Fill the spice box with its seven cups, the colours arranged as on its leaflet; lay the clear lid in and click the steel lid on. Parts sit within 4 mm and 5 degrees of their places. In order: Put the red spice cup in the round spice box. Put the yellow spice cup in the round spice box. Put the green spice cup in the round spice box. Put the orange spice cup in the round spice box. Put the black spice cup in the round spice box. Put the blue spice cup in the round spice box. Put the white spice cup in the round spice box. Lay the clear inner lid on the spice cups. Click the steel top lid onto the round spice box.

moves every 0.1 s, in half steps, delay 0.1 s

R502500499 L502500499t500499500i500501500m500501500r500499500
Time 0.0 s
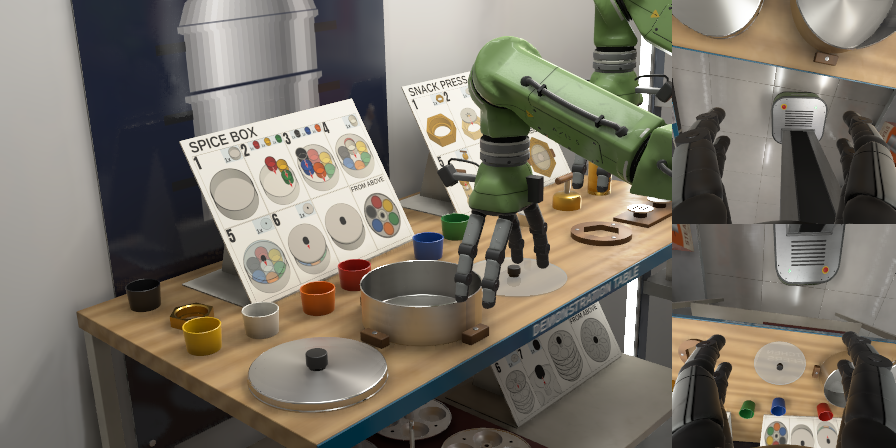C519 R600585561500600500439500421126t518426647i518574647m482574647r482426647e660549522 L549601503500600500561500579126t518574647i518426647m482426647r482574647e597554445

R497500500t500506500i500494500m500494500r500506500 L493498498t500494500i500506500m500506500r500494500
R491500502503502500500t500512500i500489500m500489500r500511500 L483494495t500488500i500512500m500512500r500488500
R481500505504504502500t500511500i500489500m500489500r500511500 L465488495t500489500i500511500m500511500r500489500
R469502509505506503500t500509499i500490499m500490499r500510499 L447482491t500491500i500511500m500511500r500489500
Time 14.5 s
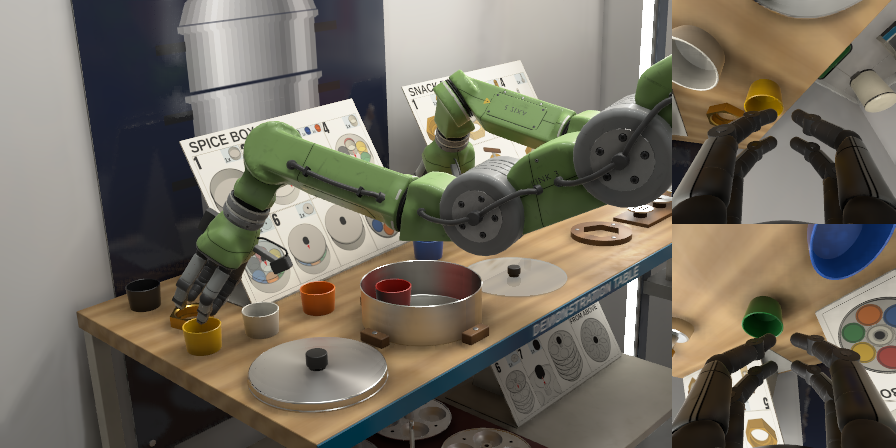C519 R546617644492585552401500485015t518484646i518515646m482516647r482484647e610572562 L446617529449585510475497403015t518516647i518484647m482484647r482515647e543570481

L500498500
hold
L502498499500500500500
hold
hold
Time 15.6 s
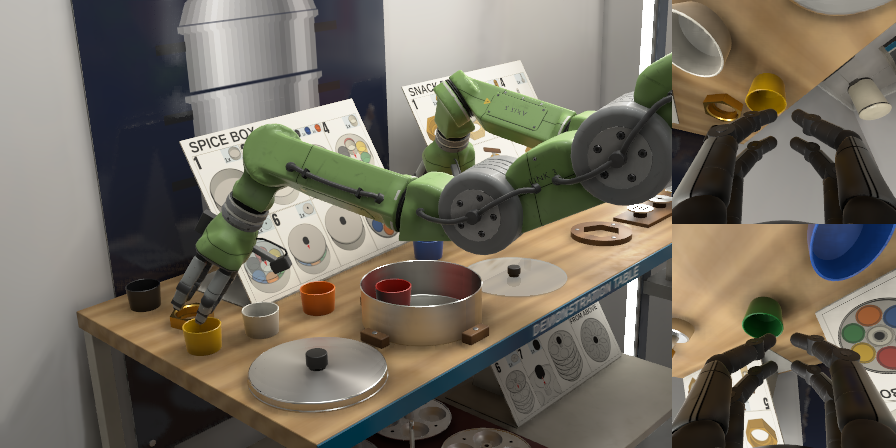C519 R546617643492585552401500485015t518484646i518515646m482516647r482484647e611572562 L445617530448585511480500402015t518516647i518484647m482484647r482515647e543570481

hold
L484516500
L470534501
L476536502
L491532502t500497500i500503500m500503500r500497500
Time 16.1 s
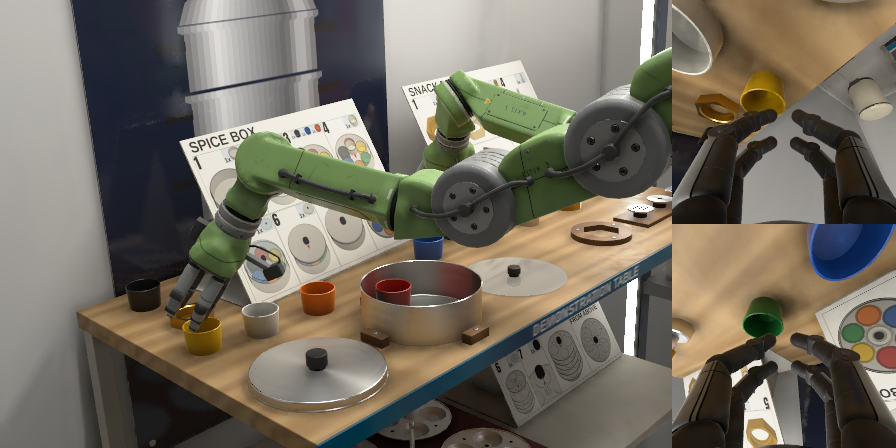C519 R546617643492585552401500485015t518484646i518515646m482516647r482484647e610572562 L441622530448585510480500402015t518516647i518484647m482484647r482515647e538566483

L502522499t500495500i500505500m500506500r500495500
L504510499t500495500i500505500r500495500
L503502497t500495500i500505500m500506500r500495500
Lt500495500i500505500m500506500r500495500
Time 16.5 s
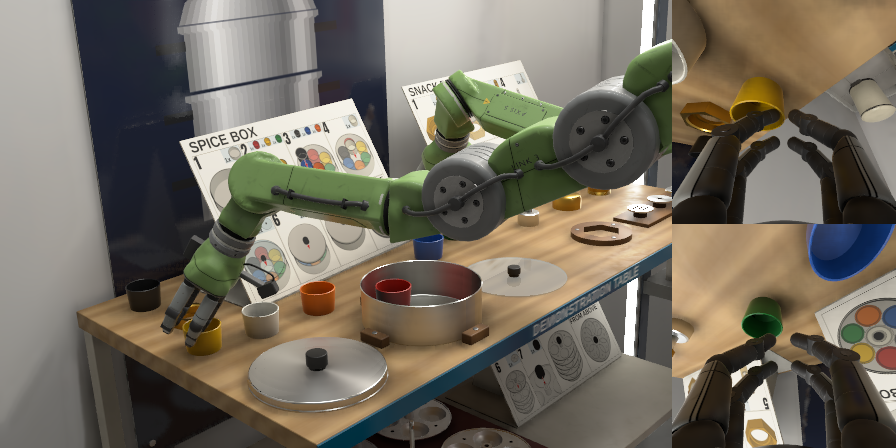C519 R545617643492585552401500485015t518484646i518515646m482516647r482484647e611572562 L440627530448585510480500402006t518511647i518489647m482490647r482511647e538566483

Lt500495500i500505500m500506500r500495500
Lt500499499i500502499m500502499r500499499
Lt500491495i500514493m500513493r500487493
Lt500483490i500525485m500524485r500476486
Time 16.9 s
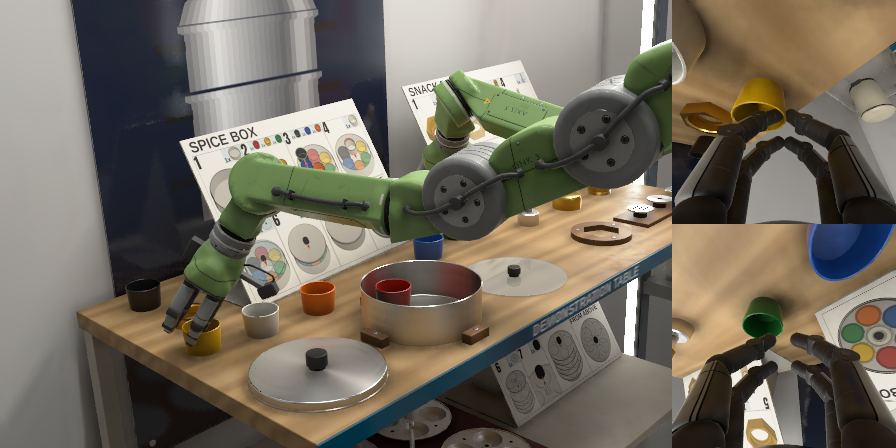C519 R545617643492585552401500485015t518484646i518515646m482516647r482484647e610572562 L440627530448585510480500402000t518508647i518491647m482494647r482508647e538566483

Lt500478487i500532479m500531479r500469480
Li500531481m500530480
L504494499
L504482499
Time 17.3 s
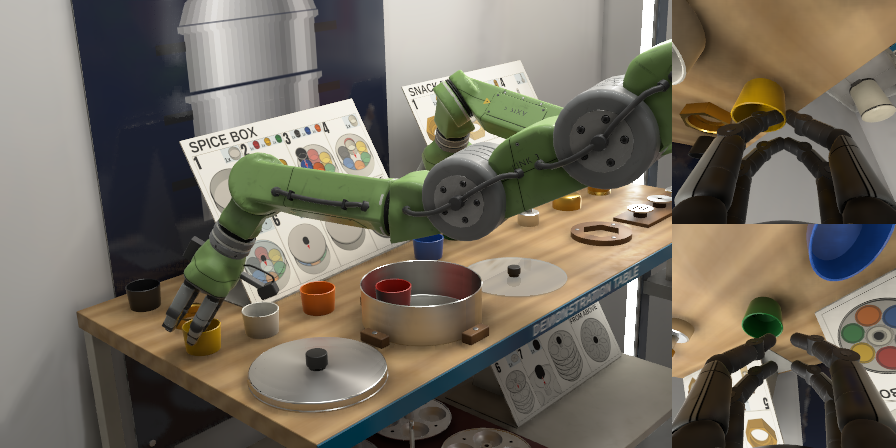C519 R545617643492585552401500485015t518484646i518515646m482516647r482484647e610572562 L440627530448585510480500402000t518506645i518493646m482496645r482505645e538567483

L504464499i500530481
L511436501
L526420507500502500500
L563432521502504499500
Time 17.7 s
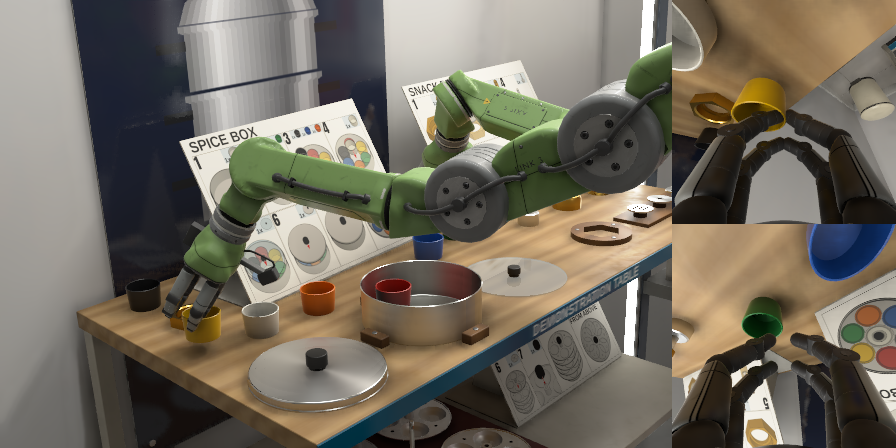C519 R545617643492585552401500485015t518484646i518515646m482516647r482484647e610572562 L441617531448585511480500402000t518506645i518493646m482496645r482505645e540567482

L600458532502506499500
L621476539502506499500
L626482542502506499500
L626484542503508497500
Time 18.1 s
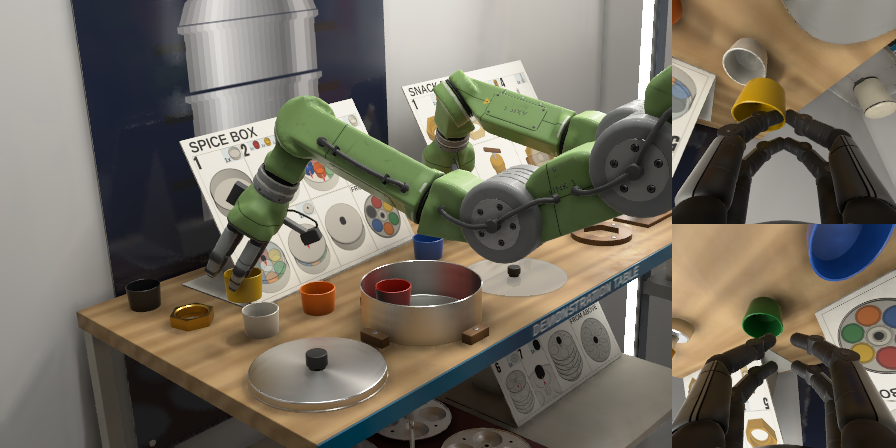C519 R546617643492585552401500485015t518484646i518515646m482516647r482484647e610572562 L463608538449585515476502403000t518506645i518493646m482496645r482505645e555577482

L626486542502508496500
L626488542500506497500
L626490542502506499500
L628494541503508497500
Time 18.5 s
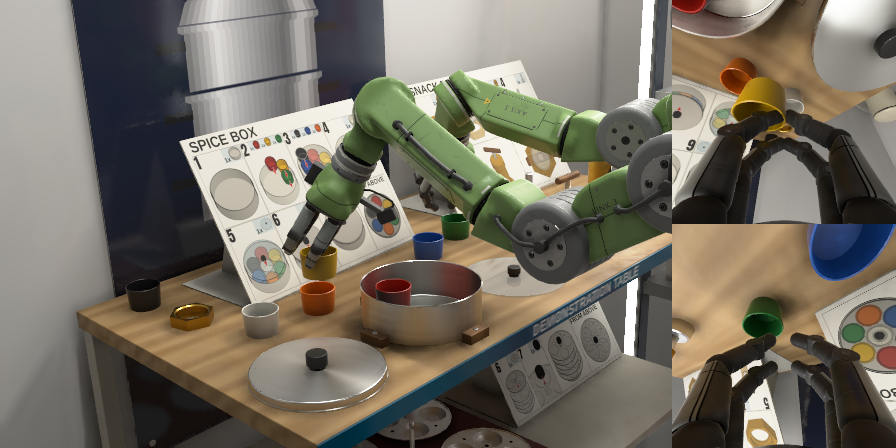C519 R546617643492585552401500485015t518484646i518515646m482516647r482484647e610572562 L490605548450585519470504405000t518506645i518493646m482496645r482505645e569582481

L628498541503508497500
L618500539503506497500
L607504535502506499500
L582508526
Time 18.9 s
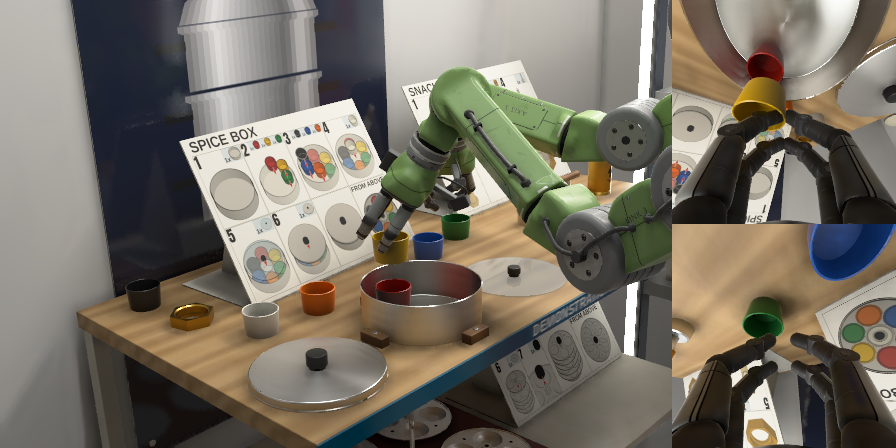C519 R546617643492585552401500485015t518484646i518515646m482516647r482484647e610572562 L516604557452584524466506406000t518506645i518493646m482496645r482505645e580585480

L552512517502504499500
L526512507
hold
hold
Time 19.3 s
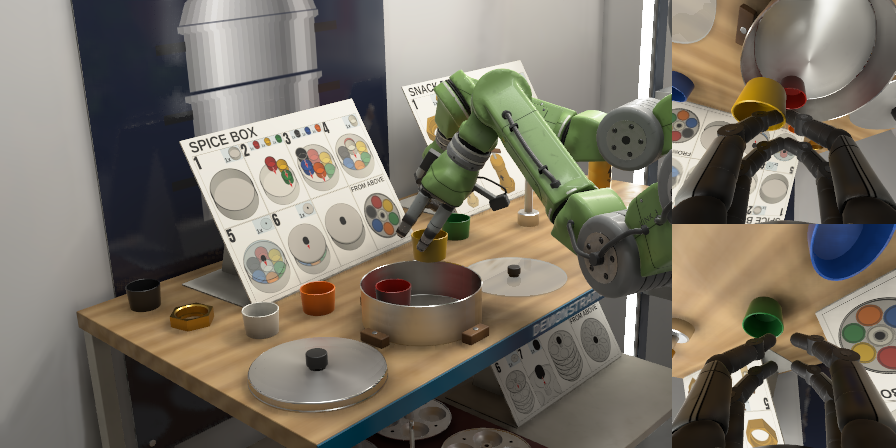C519 R546617643492585552401500485015t518484646i518515646m482516647r482484647e610572562 L526607560452584525463507407000t518506645i518493646m482496645r482505645e582586480

L500500497
hold
hold
hold
hold
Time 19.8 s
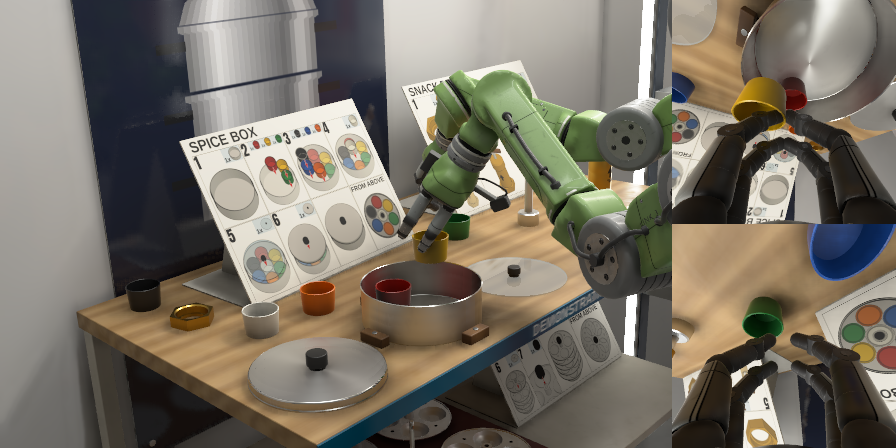C519 R546617643492585552401500485015t518484646i518515646m482516647r482484647e610572562 L526607560453585525463507407000t518506645i518493646m482496645r482505645e582587480

hold
L500500497
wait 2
L500498497
hold
R501506504 L499512498
R499522518 L497536500502500499500
R500534523 L497552500502500496500
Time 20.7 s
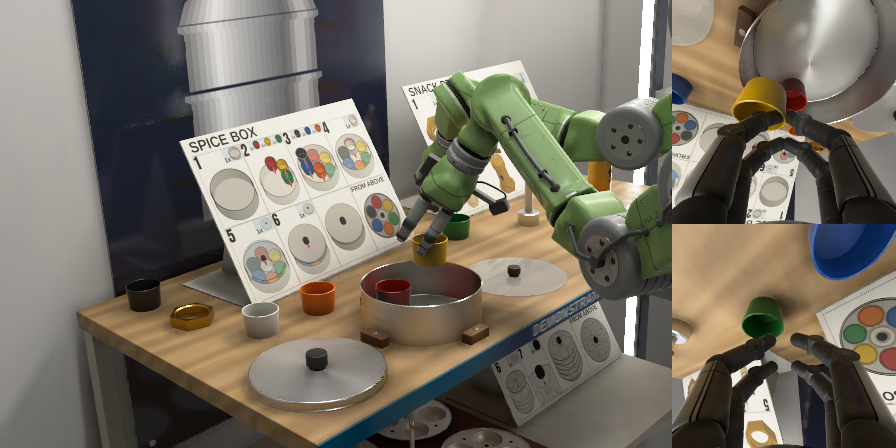C519 R546620645492585552401500485015t518484646i518515646m482516647r482484647e610571563 L525611560453585525463507407000t518506645i518493646m482496645r482505645e582588479

R500534513 L497554500
R500526503t500504500i500495500m500495500r500505500 L499548498
R500516497 L502540496501500502500
R502506496t500504500i500495500m500495500r500505500 L503532495
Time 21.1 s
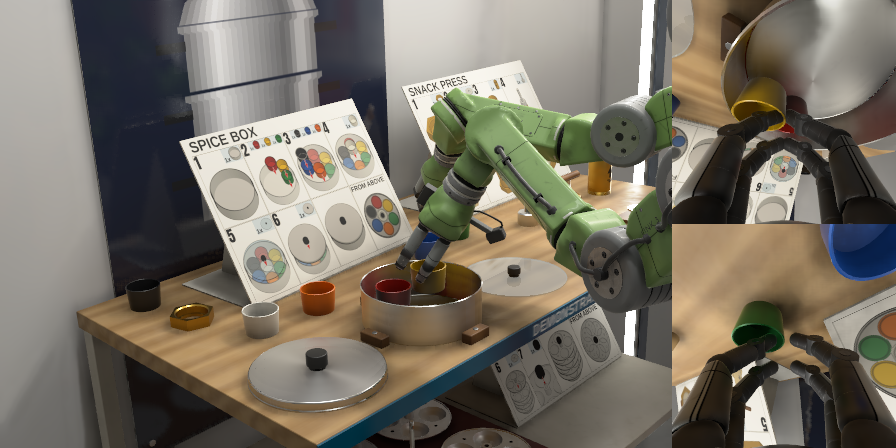C519 R545626648492585552401500485009t518487646i518512647m482513647r482487647e609571565 L525622561454585525464508407000t518506645i518493646m482496645r482505645e583590476

R502502496t500504501i500495500m500495500r500505500 L502524496
Rt500504501i500495500m500495500r500505500 L500516497t500489495i500517492m500516492r500484492
Rt500504500i500495500m500495500r500505500 Lt500501500i500501500m500501500r500499500
Rt500502500i500498500m500498500r500502500 L502502499i500499500m500499500r500501500
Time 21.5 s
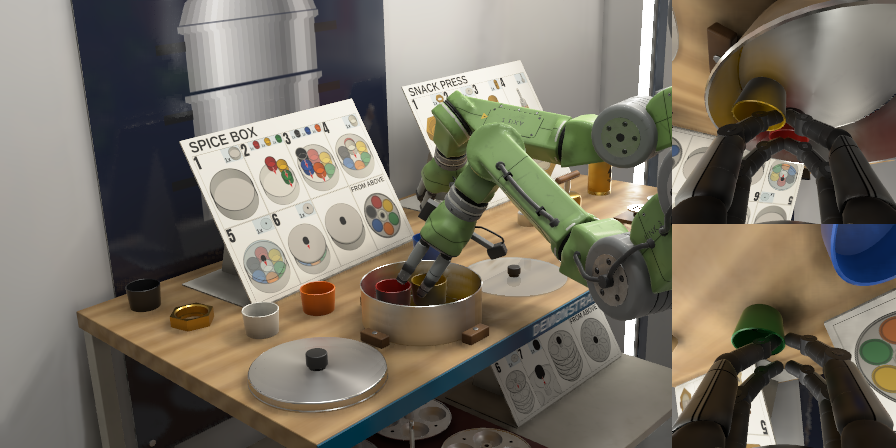C519 R545627647492585552401500485001t518491647i518508647m482508647r482492647e609571565 L525626560454585526463508407000t518506646i518493646m482495646r482506645e584591475

Rt500509496i500487494m500488494r500512494 L502500499t500501500i500499500m500499500r500501500
Rt500518491i500475486m500476486r500524486 Lt500501499i500498499m500499499r500501499
Rt500523486i500468478m500469479r500531479 L500500497t500502499i500498499m500498499r500502499
Ri500469479 Lt500505500i500495500m500494500r500505500
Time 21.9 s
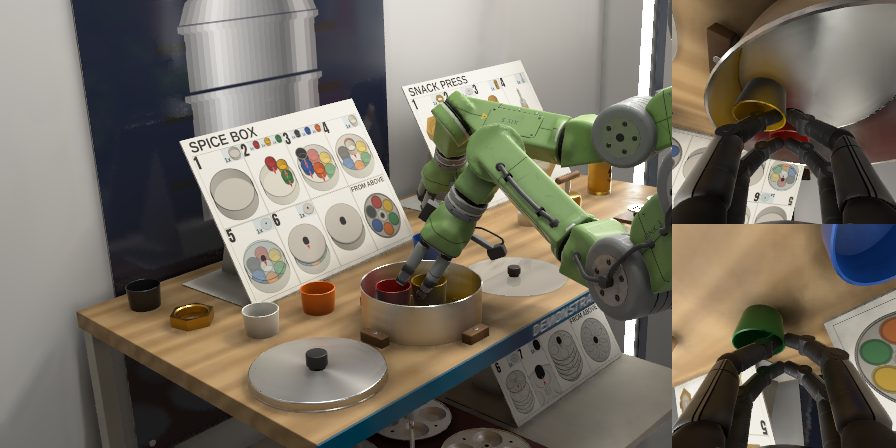C519 R545627647492585552401500485000t518493646i518506646m482505646r482495646e609571565 L525626560454585526463508407002t518509646i518491646m482493646r482508646e584591475

Rt500522487i500468479m500469480r500531480 Lm500494501r500505501
Lt500503501m500495501r500504501
hold
hold
R500482497 L500484497m500499500r500501500
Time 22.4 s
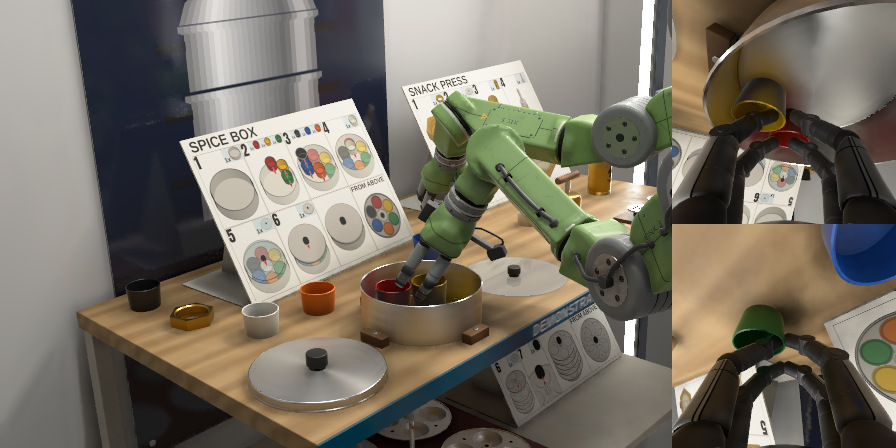C519 R545627647492585552401500485000t518494646i518506646m482505645r482495645e609571565 L525626560454585526463508407012t518514646i518486646m482487646r482513646e584591475

R501464494 L500466497t500502500i500498500m500498500r500502500
R497448471 L502440499
R495438443 L498424494
R491438415500500497500 L474434464
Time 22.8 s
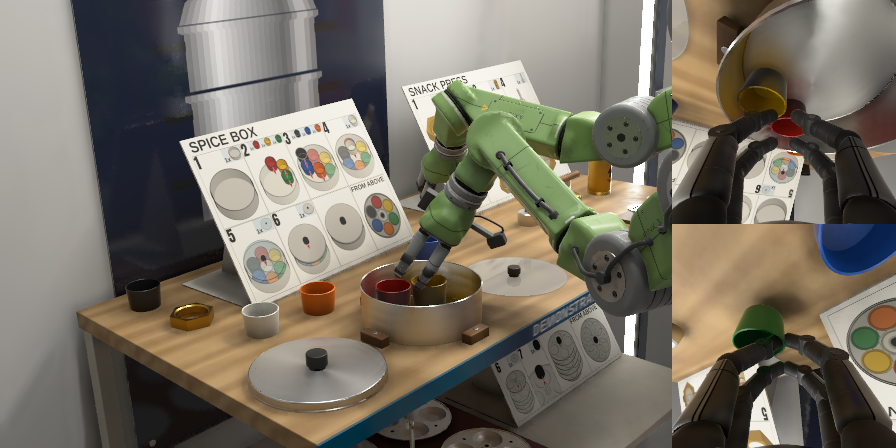C519 R545619644492585552401500485000t518494646i518506646m482505645r482495645e610572561 L525617560454585526463508407015t518515646i518485646m482485646r482515646e583589477

R487446395 L448458432
R485464379502500496500 L434474412
R483478370 L428482404
R483486370499502496500 L426488405
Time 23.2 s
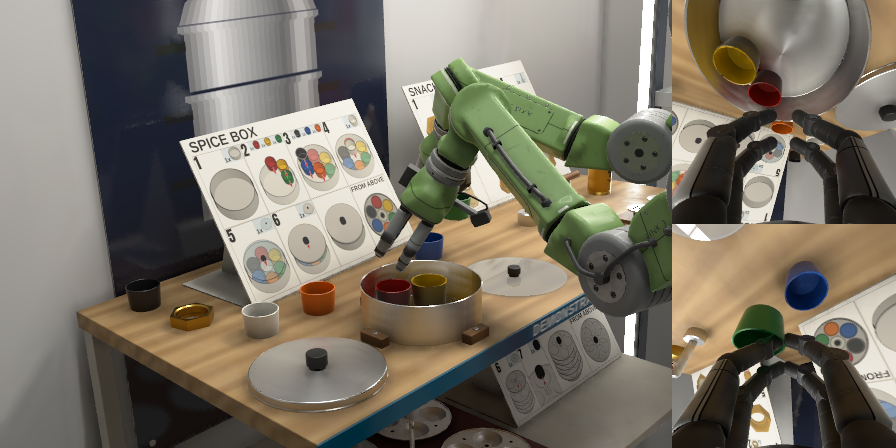C519 R542609620493584553401501484000t518494646i518506646m482505645r482495645e612576548 L514608546454585526463509407015t518516646i518484646m482485646r482515646e580590470

R484486372499502496500 L426486405
R485486373499500496500 L428486407
R484488372499500496500 L428486407
R484488372499502496500 L429486405
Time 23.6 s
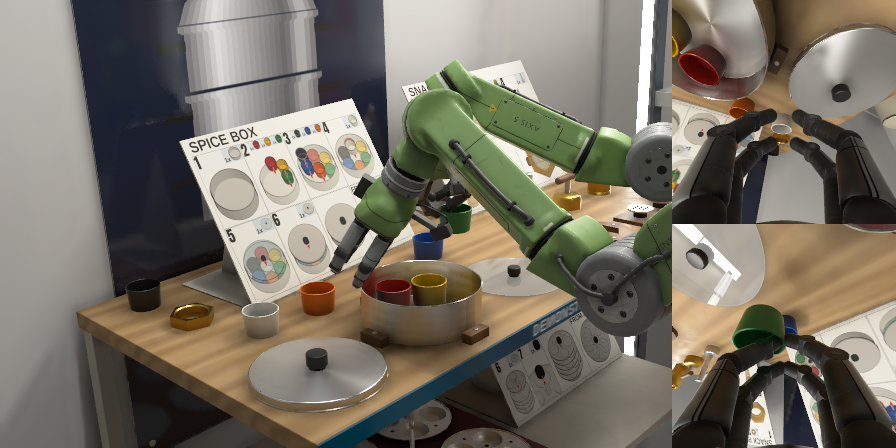C519 R538606593495584553401503485000t518494646i518506646m482505645r482495645e612577537 L497606525454585526463509407015t518516646i518484646m482485646r482515646e576590463

R485492373499502496500 L429486405
R486494380 L433488410
R488500392499500496500 L441488419
R491508418 L453488438
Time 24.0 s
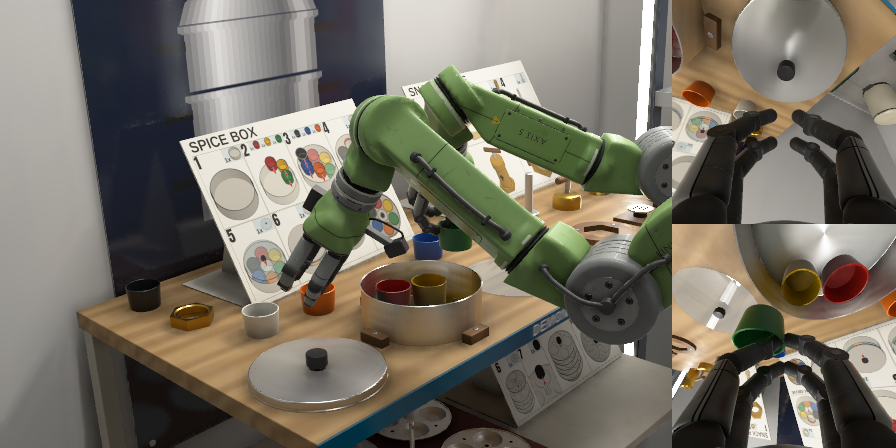C519 R535604566497584554401506485000t518494646i518506646m482505645r482495645e610575527 L482603505454585526463509407015t518516646i518484646m482485646r482515646e570588459

R496512447 L468490457
R500510474 L484494477
R502506493 L497496493
L502498499
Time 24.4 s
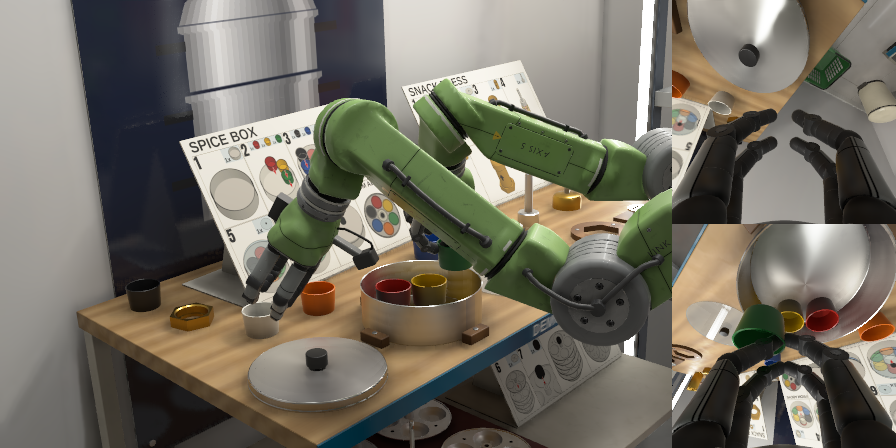C519 R533606556498584553401507485000t518494646i518506646m482505645r482495645e609575524 L475602496454585526463509407015t518516646i518484646m482485646r482515646e567587457

hold
hold
hold
hold
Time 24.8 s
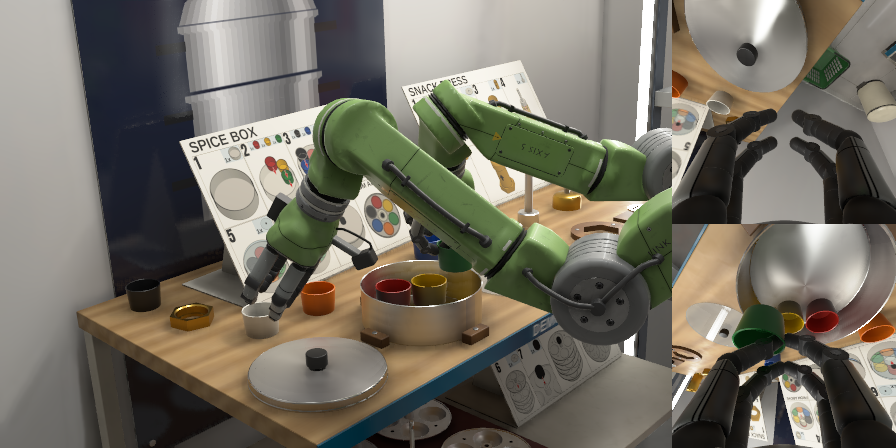C519 R534607556498585553401507485000t518494646i518506646m482505645r482495645e609575524 L475602496454585526463508407015t518516646i518484646m482485646r482515646e567587457

hold
R504498502e501492502 L505496503e498502501
hold
R504500502 L504498502
hold
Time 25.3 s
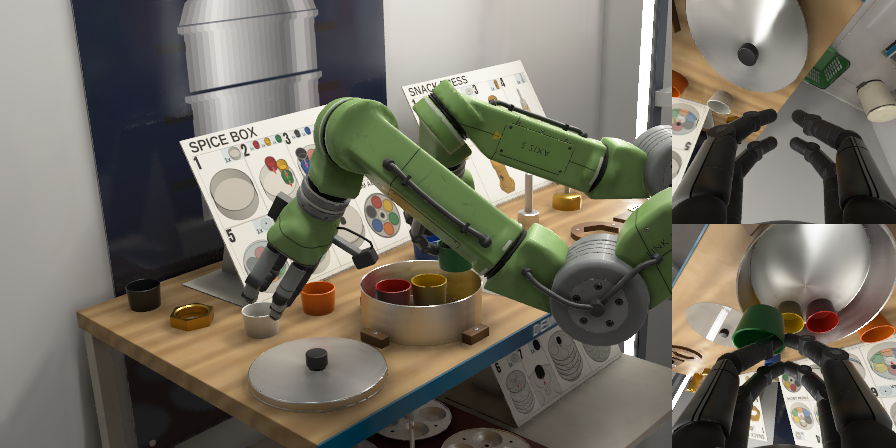C519 R534607556498585553401507485000t518494646i518506646m482505645r482495645e609574524 L475602497454585526464508407015t518516646i518484646m482485646r482515646e567588458

hold
R504522502500500503500
R507546502
R507556502500500503500
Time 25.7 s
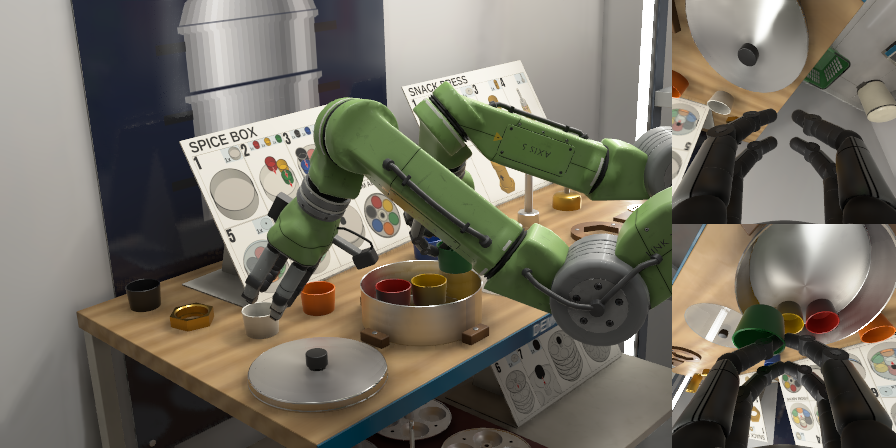C519 R534611557497585553401506485000t518494646i518506646m482505645r482495645e611577524 L475602497454585526464508407015t518516646i518484646m482485646r482515646e567588458

R504552502
R503546500
R503538500
R503528500e503508500 Le502492499
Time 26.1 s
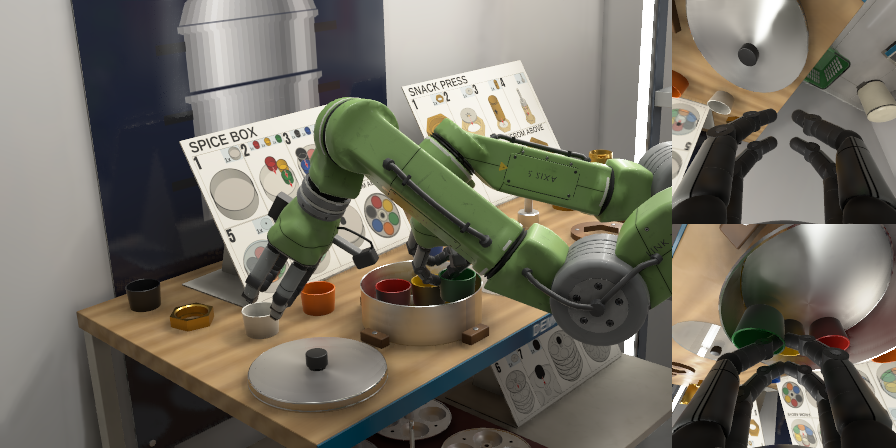C519 R534622557497585553401505485000t518494646i518506646m482505645r482495645e613581524 L475602497454585526464508407015t518516646i518484646m482485646r482515646e567588458

R504518499t500517491i500474485m500476486r500524486
R504510499t500506497i500491496m500491496r500509496
R503506500t500499500i500501500m500501500r500499500
Rt500499500m500501500r500499500
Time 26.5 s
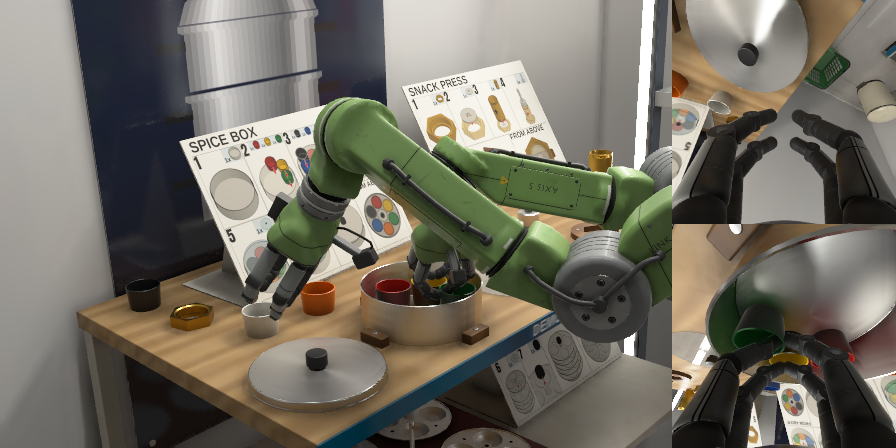C519 R534626557497585553401505485000t518492646i518506646m482506646r482494646e613582524 L475602497454585526464508407015t518516646i518484646m482485646r482515646e567587457

Rt500499500i500502500m500501500r500499500
Rt500498499m500502499r500498499
Rt500495500i500506500m500505500r500495500
Rt500495500m500506500r500494500
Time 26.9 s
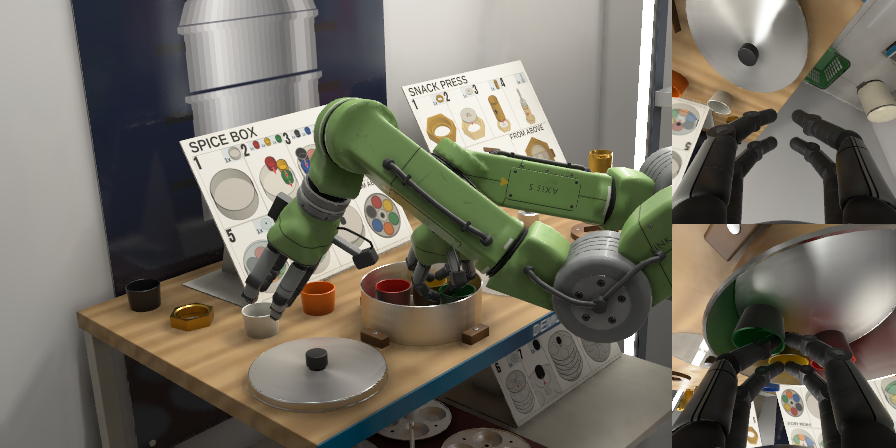C519 R534626557496585553401505485003t518490646i518509647m482508646r482492646e613582524 L475602497454585526464508407015t518516646i518484646m482485646r482515646e567587457

Rt500497500m500505501r500495501
Rt500499500
hold
R503496500
R503484500m500501500r500499500
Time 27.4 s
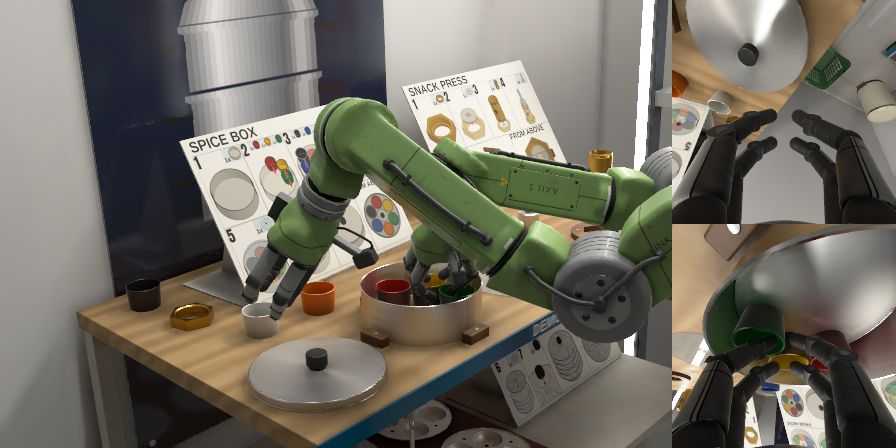C519 R534626557496585553401505485012t518486646i518514647m482513646r482487646e613582524 L475602497454585526464508407015t518516646i518484646m482485646r482515646e567587457

R503466500 L504498502
R504440499 L507502515
R508422507 L509504534
R526436546489500499500 L516510562498500501500
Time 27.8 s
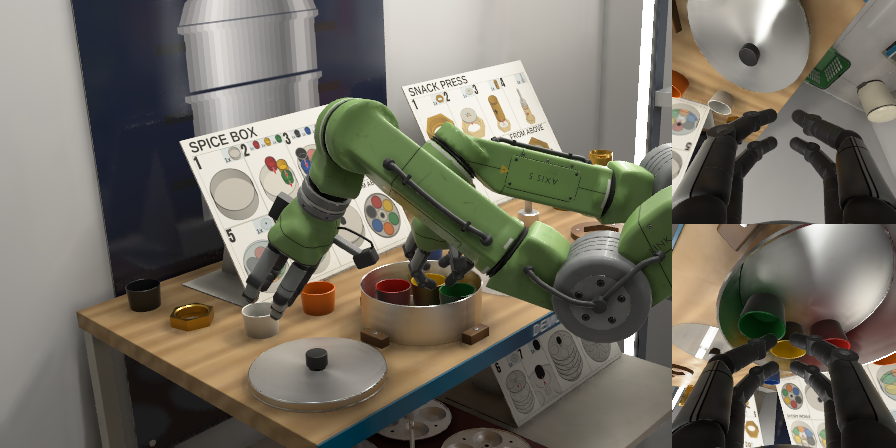C519 R534616557496585553401505485012t518486646i518514647m482514646r482486646e612579525 L476602499454585526464508407015t518516646i518484646m482485646r482515646e567587459

R547460588478500498500 L520516586497500503500
R560476610475502497500 L525520611497500503500
R563482616473502498500 L529522626497500503500
R561482615472500497500 L529522628497500503500
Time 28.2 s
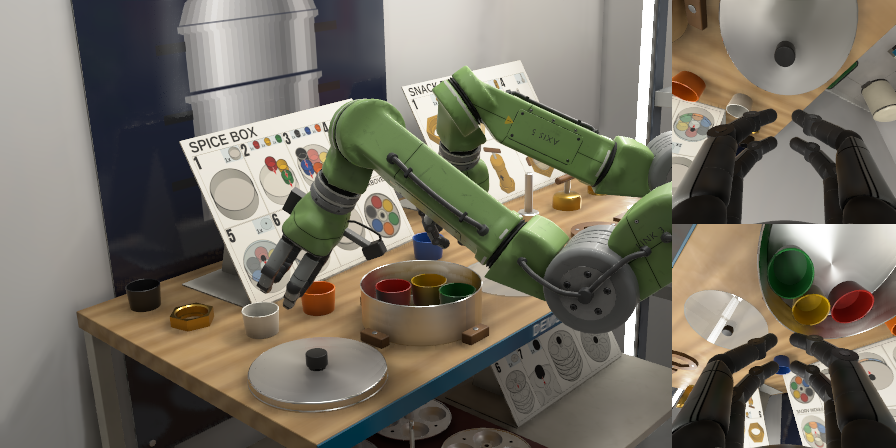C519 R542608572497591541401504484012t518486646i518514647m482514646r482486646e616578533 L479606516453585524464506407015t518516646i518484646m482485646r482515646e567587464

R562482612472500497500 L527524627497500503500
R562482612472500497500 L527524627497500503500
R562482612473500498500e503456574 L527522627e494488541
R558482605476500499500e504472543 L527520620500502503500e491470572
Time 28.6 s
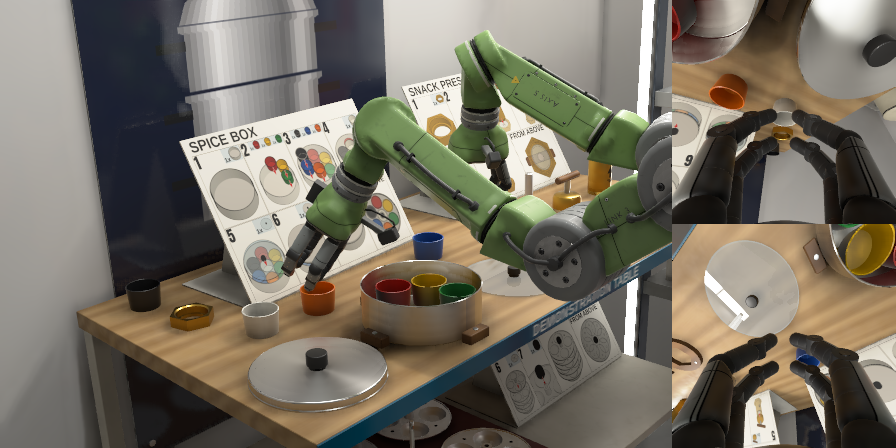C519 R557605600498598518401501483012t518486646i518514647m482514646r482486646e619570552 L485612547452585521464502407015t518516646i518484646m482485646r482515646e565582482

R554484593478500498500e499454572 L525520608497502503500e494480541
R543486576482500497500e497468544 L519514585498500501500e491464559
R530488553488500497500e498466548 L513510561e494476531
R517492527494502499500e497478528 L508502532e494480528
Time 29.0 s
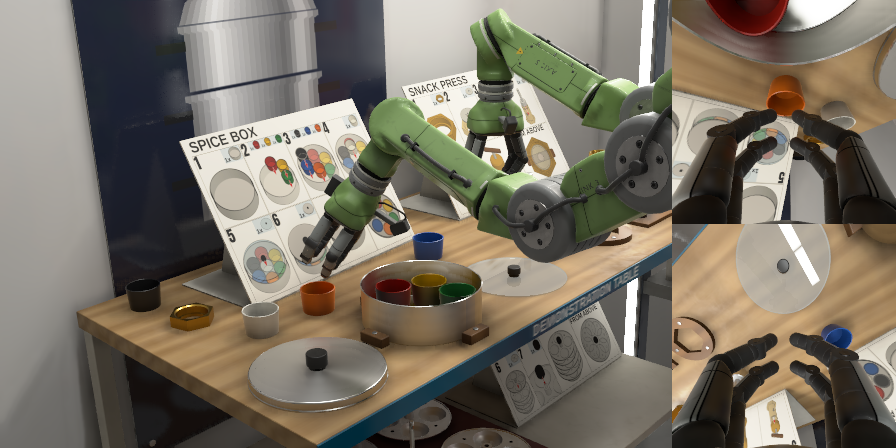C519 R568602619500600502401500483012t518486646i518514647m482514646r482486646e619562565 L490616569451585519464500407015t518516646i518484646m482485646r482515646e564575495

R508496507497502500500e499492511 L503502507e494490512
R502496496500500500500e498498504 Le497494505
hold
R500498497
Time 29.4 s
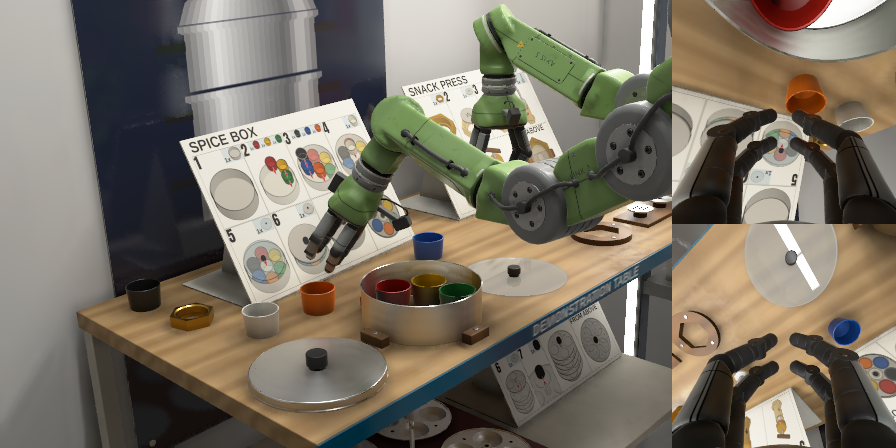C519 R569602621500600500401500484012t518486646i518514647m482514646r482486646e619561566 L490617572451585519464500407015t518516646i518484646m482485646r482515646e564575496

hold
hold
hold
L499498496
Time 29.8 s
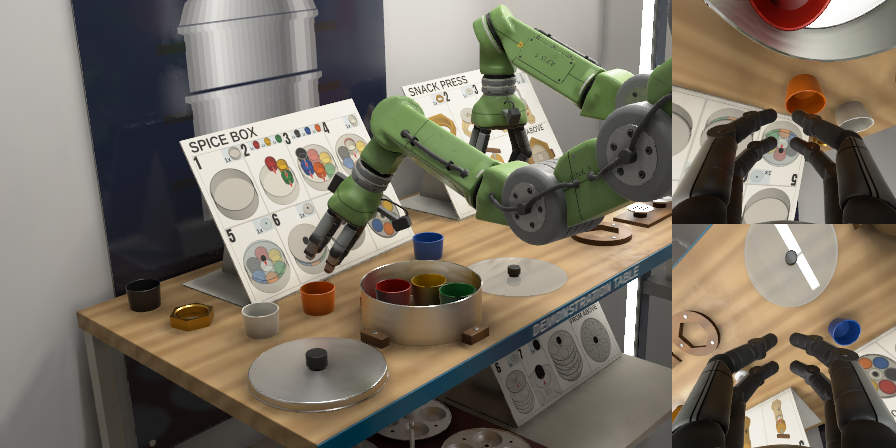C519 R569602621500600500401500484012t518486646i518514647m482514646r482486646e619561566 L490617572451585520464500407015t518516646i518484646m482485646r482515646e564575496

R499496493 L498498494
hold
hold
hold
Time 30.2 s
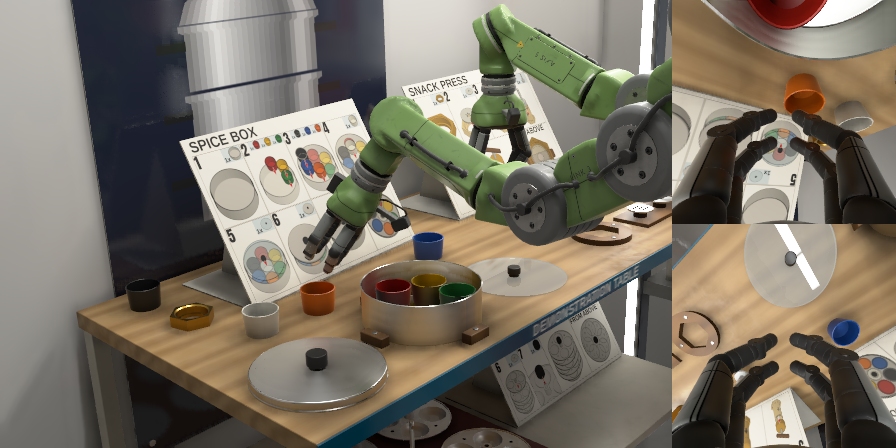C519 R569602621500600500401500484012t518486646i518514647m482514646r482486646e619561566 L490617572451585520464501407015t518516646i518484646m482485646r482515646e563575496

L486516501
L473532504
L477536503
L492532499t500498500i500502500m500502500r500498500
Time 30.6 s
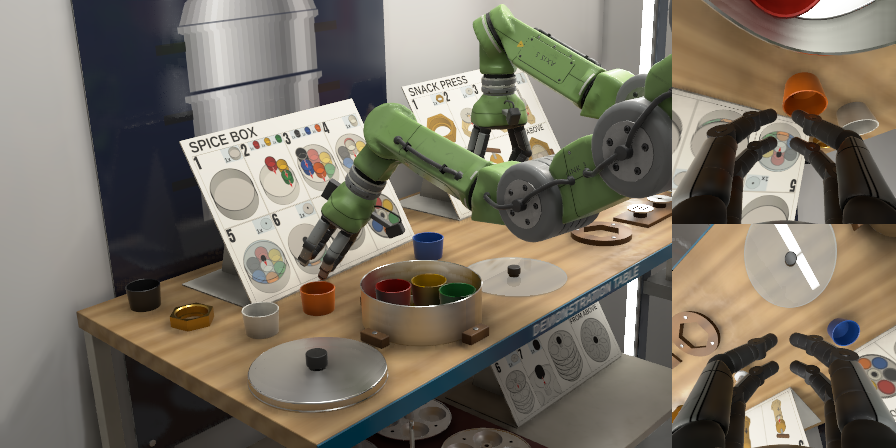C519 R569602621500600500401500484012t518486646i518514647m482514646r482486646e619561566 L486622573451585519464500407015t518516646i518484646m482485646r482515646e561573497

L499522498t500496500i500504500m500505500r500496500
L502510499t500496500
L503504497t500496500i500504500m500505500r500496500
Lt500496500i500504500m500505500r500496500
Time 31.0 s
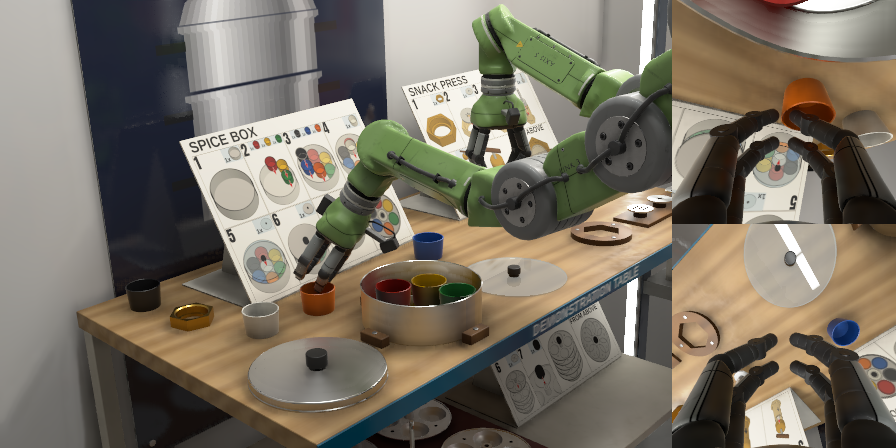C519 R569602621500600500401500484012t518486646i518514647m482514646r482486646e619561566 L486626573451585520464500407008t518512646i518488646m482489647r482512646e561573497

Lt500496500i500504500m500505500r500496500
Lt500496500i500504500m500505500r500496500
Lt500496500i500505500r500496500
Lt500497499i500506498m500506498r500495498
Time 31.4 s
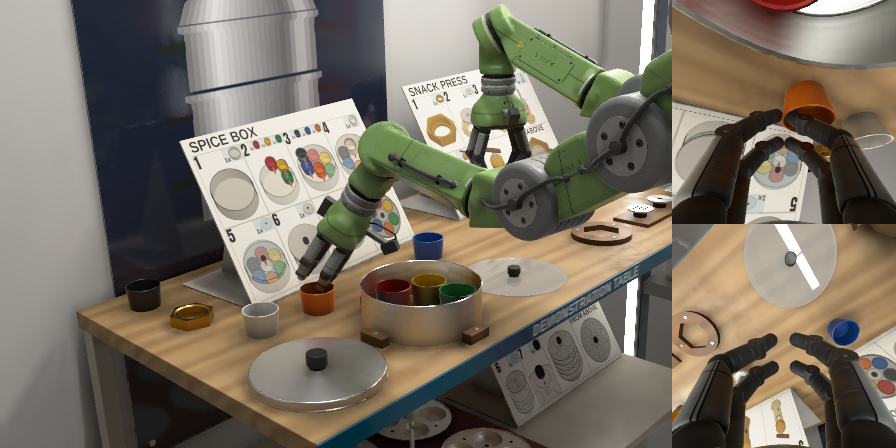C519 R569602621500600500401500484012t518486646i518514647m482514646r482486646e619561566 L486627573451585520464500407001t518508647i518491647m482494647r482508647e561573497

Lt500488494i500518490m500518490r500483491
Lt500480488i500529481m500529481r500472482
L500496497t500478487i500531480m500531479r500470480
L500482497t500478487m500531479r500470480
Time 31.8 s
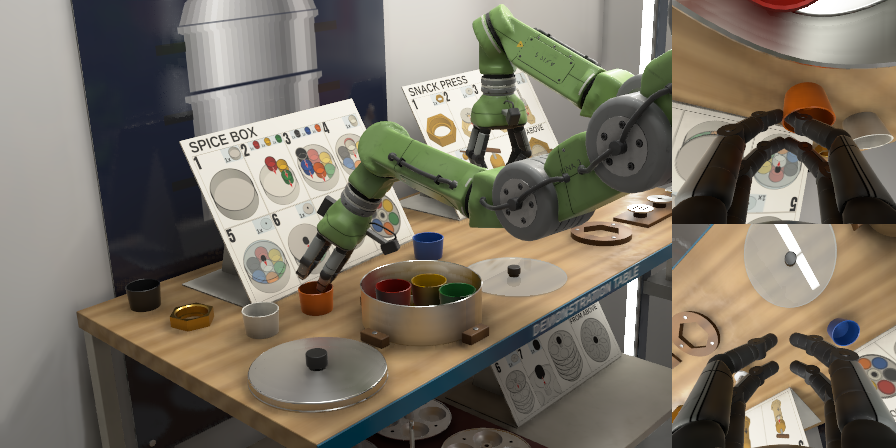C519 R569602621500600500401500484012t518486646i518514647m482514646r482486646e619561566 L486627573451585520464500407000t518506646i518493646m482496646r482506645e561573497

L503466495500498500500r500470481
L519444485497488497500
L537428476498478494500
L553416467497466493500
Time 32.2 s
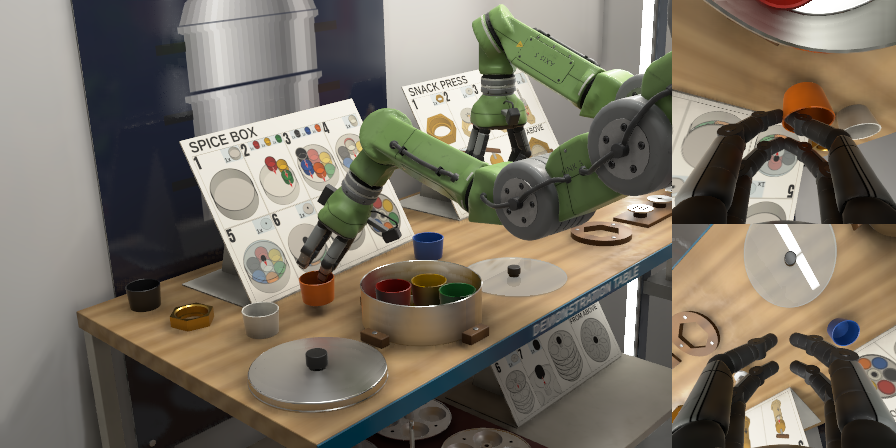C519 R569602621500600500401500484012t518486646i518514647m482514646r482486646e619561566 L487620572451585517467500406000t518506646i518493646m482496646r482506645e562573497

L564416459495456491500
L578446453495446491500
L589482444494438492500
L593498441491434495500
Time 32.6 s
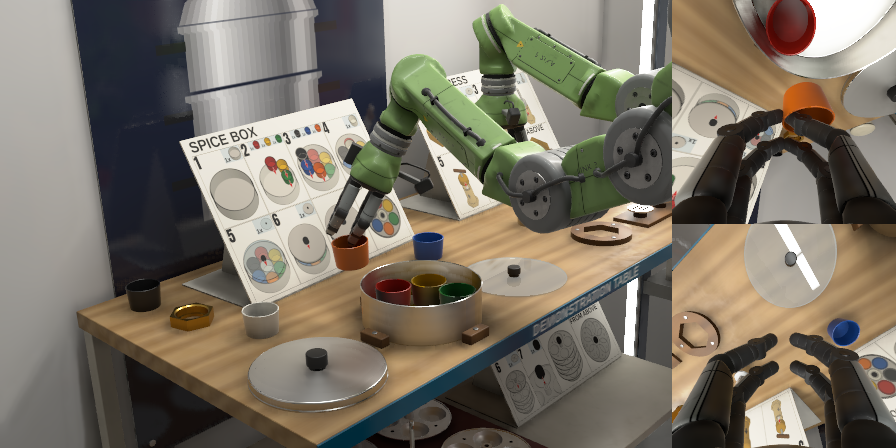C519 R569602621500600500401500484012t518486646i518514647m482514646r482486646e619561566 L503604561454589498503500400000t518506646i518493646m482496646r482506645e569572498

L593500441489434499500
L589502444488438504500
L581504451489444506500
L561508461492458506500
